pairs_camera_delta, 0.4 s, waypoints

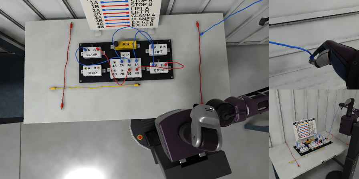R 614 -399 775, 59 -44 67, -20 -89 -40, 2, tips 13 30 104, 13 50 105, 6 38 53, -8 36 47, -18 35 42. Base. Camera 2113, -1 -11 -99

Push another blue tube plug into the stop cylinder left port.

position x=+16 y=+4 z=-58 rotation rx=+3.5 ry=-0.4 rz=-1.0 grip=-1 thumb thumb_x=+3 thumb_y=+23 thumb_z=-10 index index_x=+5 index_y=-23 index_z=-11 ring ring_x=+0 ring_y=-1 ring_z=+1 little little_x=+0 little_y=+0 little_z=+0 | base forward=+0 left=+0 turn_left=+0.0
